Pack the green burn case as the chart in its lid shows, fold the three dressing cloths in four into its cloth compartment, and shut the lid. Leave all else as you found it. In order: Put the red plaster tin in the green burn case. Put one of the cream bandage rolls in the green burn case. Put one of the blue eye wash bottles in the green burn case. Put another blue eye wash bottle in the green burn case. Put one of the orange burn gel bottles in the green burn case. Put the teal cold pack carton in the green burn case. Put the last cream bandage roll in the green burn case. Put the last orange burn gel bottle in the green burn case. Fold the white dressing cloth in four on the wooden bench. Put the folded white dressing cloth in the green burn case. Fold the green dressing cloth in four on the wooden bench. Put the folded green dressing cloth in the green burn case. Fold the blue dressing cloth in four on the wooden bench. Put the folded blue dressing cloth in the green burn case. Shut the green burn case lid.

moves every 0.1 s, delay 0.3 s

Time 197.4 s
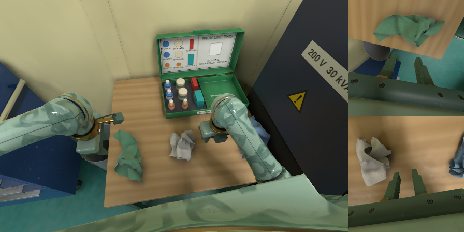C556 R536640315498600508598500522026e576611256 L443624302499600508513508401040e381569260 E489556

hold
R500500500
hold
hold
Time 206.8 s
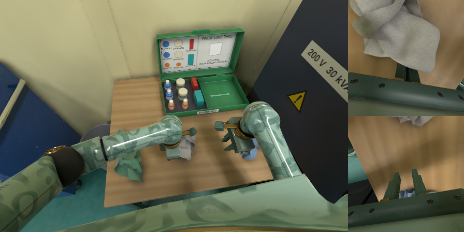C556 R550644311485599506486491599026e582611243 L499664310504600500514500401003e435591276 E489556

hold
hold
hold
hold
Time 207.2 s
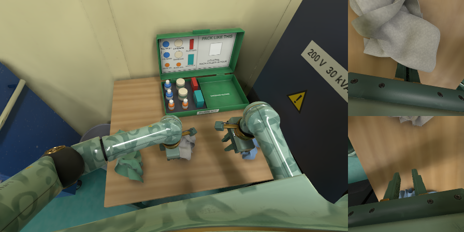C556 R550644311485599506486491599026e582611243 L499664310504600501514500401003e435591276 E489556

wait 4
L499500500
L498499500500500499500
L496496501501500498500
L494493501501500497500
L494491502500500496500
L493490502500500495500
L492490503501501495500
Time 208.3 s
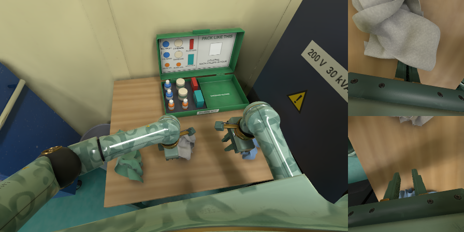C556 R550644311485599506486491599026e582611243 L497663310506600501514501401003e433591275 E489556

L490491503502502496500
L488493504502504497500
L487494505502505497500
L486494507502506498500
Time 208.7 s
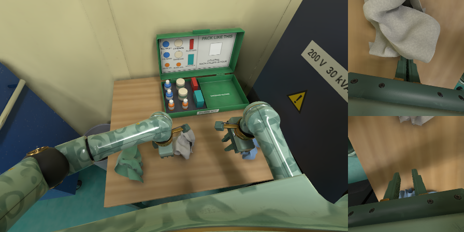C556 R550644311485599506486491599026e582611243 L494659311512599502513501401003e427590275 E489556

L485495507502506498500
L484495507502506498500
L484495507502507498500
L484495507502507498500
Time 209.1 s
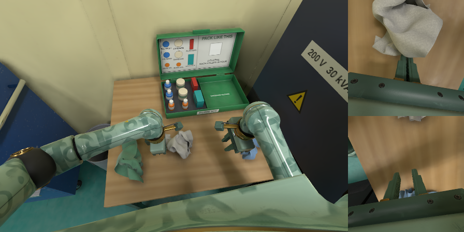C556 R550644311485599506486491599026e582611243 L489657314516599504505503400003e420589274 E489556

L485496507502507498500
L485495507503507498500
L484495507503507498500
L484495506503506498500
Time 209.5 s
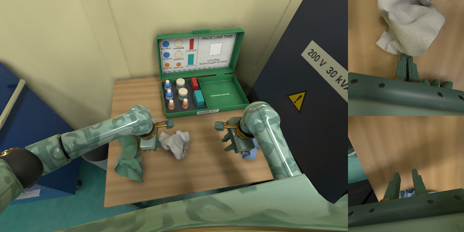C556 R550644311485599506486491599026e582611243 L482655317520598505496506400003e414587273 E489556

L485495506502506498500
L485495507502507498500
L485495508502507498500
L484495507503506498500
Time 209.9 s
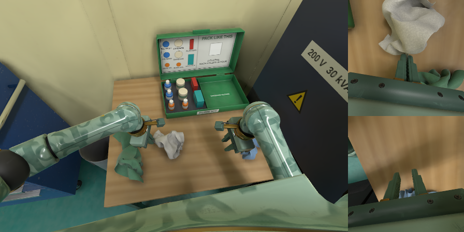C556 R550644311485599506486491599026e582611243 L475653320524597507486511402003e407585271 E489556

L485495506503506498500
L486496505502506498500
L488496505502505498500
L491497504502504499500
